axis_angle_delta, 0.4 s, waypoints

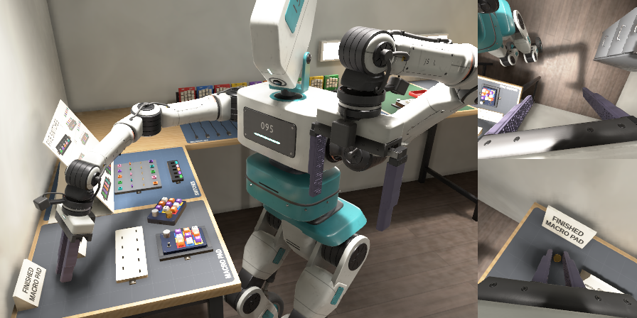R 699 -139 822, 34 -2 -94, -4 -100 0, 27. L 343 398 1126, 0 0 -100, 0 100 0, 128. Base. Camera 857 723 1492, -58 -69 -43, -76 65 -1

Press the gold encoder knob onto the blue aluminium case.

right position: 0.0 0.0 0.0; gripper: 0.0
base: 0.0 0.0 0.0
